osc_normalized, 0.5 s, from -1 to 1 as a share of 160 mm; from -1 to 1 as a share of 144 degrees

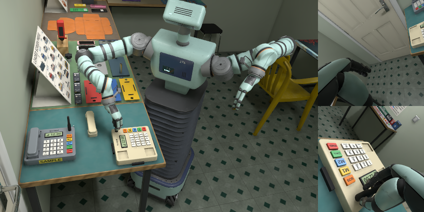R 519 -123 66, 0 0 -100, 53 84 0, 11, tips 12 26 104, 20 51 106, 5 48 105. L 378 360 313, 0 0 -100, -98 19 0, 81, tips 13 10 103, 18 -89 104, 3 -90 105. Base. Camera 1342 328 933, -75 -24 -61, -38 92 11

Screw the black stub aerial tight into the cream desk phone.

[0.012, -0.002, -0.007, -0.003, 0.000, 0.394, 0.44, 0.004, -0.027, 0.001, 0.000, 0.031, 0.000, 0.000, 0.051, 0.000, 0.002, 0.001, -0.001, 0.000, 0.000, 0.000, -1.00, 0.000, 0.000, 0.000, 0.000, 0.000, 0.000, 0.000, 0.000, 0.000, 0.000, 0.000, 0.000]
